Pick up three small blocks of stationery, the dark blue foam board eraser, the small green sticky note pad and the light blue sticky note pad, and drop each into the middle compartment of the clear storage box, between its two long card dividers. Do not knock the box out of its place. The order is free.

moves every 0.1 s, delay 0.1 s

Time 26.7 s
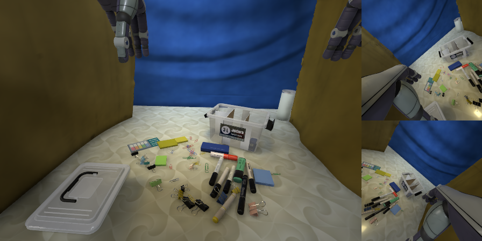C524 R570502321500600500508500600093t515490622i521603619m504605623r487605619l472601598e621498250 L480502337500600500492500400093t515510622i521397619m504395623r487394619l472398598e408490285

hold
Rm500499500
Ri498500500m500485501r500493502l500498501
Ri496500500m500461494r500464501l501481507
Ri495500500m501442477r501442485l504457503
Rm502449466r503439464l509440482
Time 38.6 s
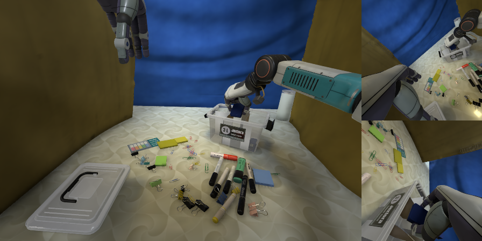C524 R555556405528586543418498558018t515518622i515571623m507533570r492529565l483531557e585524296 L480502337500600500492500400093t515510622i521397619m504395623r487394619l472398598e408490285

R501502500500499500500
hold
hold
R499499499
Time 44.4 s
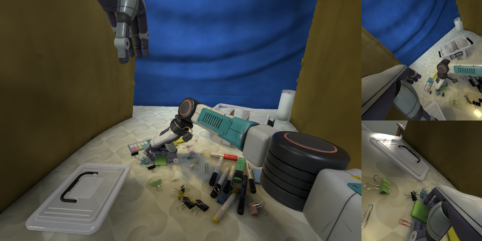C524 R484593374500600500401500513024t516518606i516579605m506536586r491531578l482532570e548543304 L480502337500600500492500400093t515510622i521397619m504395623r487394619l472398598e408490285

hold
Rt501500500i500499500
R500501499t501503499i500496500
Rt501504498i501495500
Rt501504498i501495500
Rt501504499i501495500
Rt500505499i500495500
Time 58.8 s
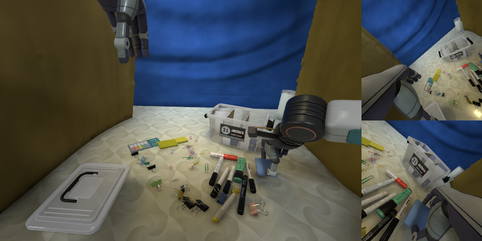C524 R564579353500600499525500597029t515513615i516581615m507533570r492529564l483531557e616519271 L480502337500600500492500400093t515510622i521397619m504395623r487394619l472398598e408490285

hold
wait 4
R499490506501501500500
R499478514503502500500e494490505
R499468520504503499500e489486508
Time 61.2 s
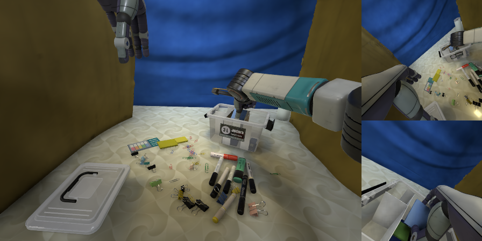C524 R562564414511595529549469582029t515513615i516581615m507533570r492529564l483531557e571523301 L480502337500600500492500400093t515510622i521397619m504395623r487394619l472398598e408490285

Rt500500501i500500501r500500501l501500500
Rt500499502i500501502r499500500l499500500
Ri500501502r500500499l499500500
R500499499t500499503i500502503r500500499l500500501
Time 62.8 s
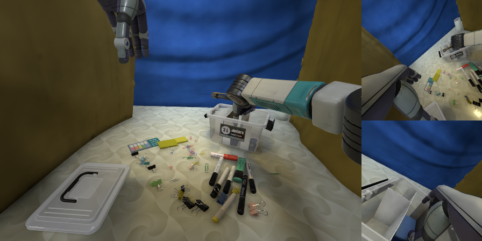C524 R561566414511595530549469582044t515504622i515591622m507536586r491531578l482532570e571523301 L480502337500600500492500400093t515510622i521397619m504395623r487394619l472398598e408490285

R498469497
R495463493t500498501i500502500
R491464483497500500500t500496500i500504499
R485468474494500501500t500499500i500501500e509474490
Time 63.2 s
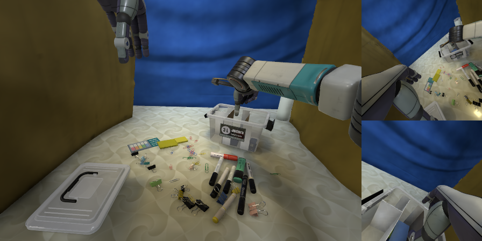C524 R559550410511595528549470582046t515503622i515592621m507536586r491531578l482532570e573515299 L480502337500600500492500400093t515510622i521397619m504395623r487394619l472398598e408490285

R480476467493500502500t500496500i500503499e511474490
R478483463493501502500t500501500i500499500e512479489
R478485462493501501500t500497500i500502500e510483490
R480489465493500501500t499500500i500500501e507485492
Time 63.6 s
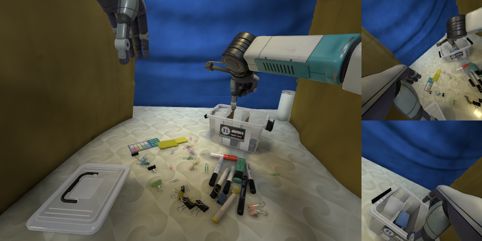C524 R551543397509598520550478584048t515501622i515593621m507536586r491531578l482532570e577508295 L480502337500600500492500400093t515510622i521397619m504395623r487394619l472398598e408490285

R483490472494500501500t500496500i500503499e504486492
R487492478495500501500t500494500i500505499
R493496488t500490500i500508498
Ri500507498
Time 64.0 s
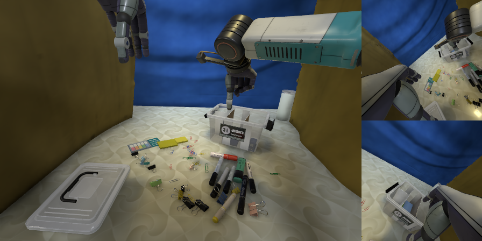C524 R545539385508599513550485585055t515496622i515598620m507536586r491531578l482532570e579502292 L480502337500600500492500400093t515510622i521397619m504395623r487394619l472398598e408490285

hold
hold
hold
hold
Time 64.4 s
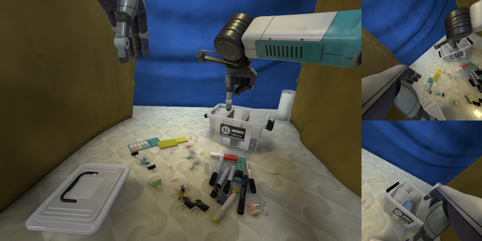C524 R545539385508599512550486586064t515490622i515603619m507536586r491531578l482532570e579501292 L480502337500600500492500400093t515510622i521397619m504395623r487394619l472398598e408490285

R500499499
hold
hold
hold
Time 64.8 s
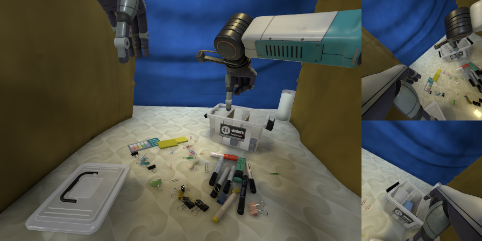C524 R544538385508599512550486586064t515490622i515603619m507536586r491531578l482532570e579501292 L480502337500600500492500400093t515510622i521397619m504395623r487394619l472398598e408490285

hold
hold
hold
hold
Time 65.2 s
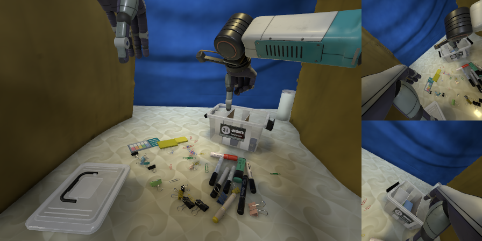C524 R544538385508599512550486586064t515490622i515603619m507536586r491531578l482532570e579501292 L480502337500600500492500400093t515510622i521397619m504395623r487394619l472398598e408490285

done
